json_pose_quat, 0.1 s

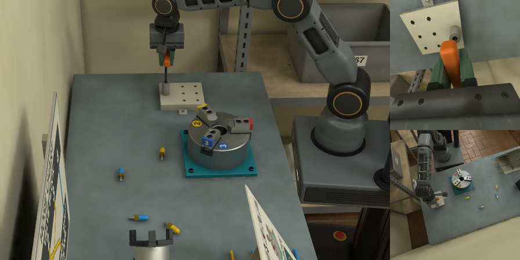R 571 -114 145, 0 0 -100, 99 13 0, 17. Base. Camera 469 1470 1162, 0 -78 -63, -100 -4 5
{"arm": {"position": [0.571, -0.114, 0.145], "rotation": [0.000, 0.661, 0.750, -0.002], "gripper": 0.017}, "base": [0.000, 0.000, 0.000]}

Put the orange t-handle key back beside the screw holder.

{"arm": {"position": [0.570, -0.114, 0.145], "gripper": 0.040}}
